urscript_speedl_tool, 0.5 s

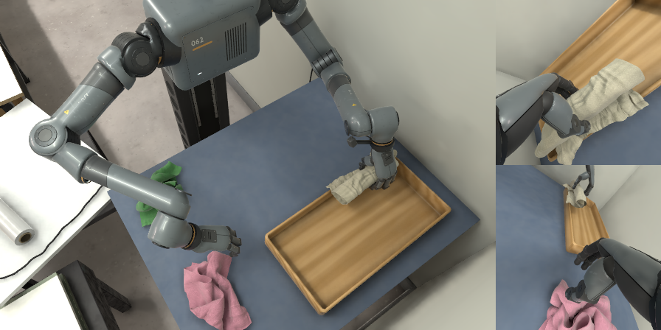R -95 1019 336, 1 100 1, 99 -1 12, 50, tips 17 14 124, 27 80 125, 6 80 124, -16 81 121. L 357 1034 558, -15 96 24, -50 -28 82, 43, tips 17 -18 124, 26 -78 125, 6 -77 125, -15 -76 121. Base. Camera 1938, -1 87 50, 100 1 0

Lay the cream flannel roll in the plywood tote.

speedl(in_tool([0.000, 0.000, 0.000, 0.00, 0.00, 0.00]), a=5) # right
rq_move(122) # right
set_thumb([0.000, 0.000, 0.000]) # right
set_index([0.000, 0.000, 0.000]) # right
set_middle([0.000, 0.000, 0.000]) # right
set_ring([0.000, 0.000, 0.000]) # right
speedl(in_tool([-0.002, -0.075, 0.014, -0.04, 0.00, 0.00]), a=5) # left
rq_move(179) # left
set_thumb([0.000, 0.000, 0.000]) # left
set_index([0.000, 0.000, 0.000]) # left
set_middle([0.000, 0.000, 0.000]) # left
set_ring([0.000, 0.000, 0.000]) # left
set_base([0.000, 0.000, 0.000])
